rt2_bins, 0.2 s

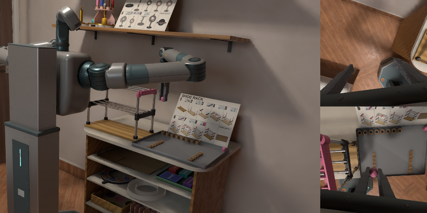R 491 -343 280, 0 -1 -100, -25 -97 1, 24. L 419 481 261, 0 0 -100, 39 -92 0, 128. Base. Camera -956 -1132 602, 85 47 -22, 50 -86 8

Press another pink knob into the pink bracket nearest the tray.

0 114 157 148 129 127 139 255 128 128 128 128 128 128 0 128 128 128
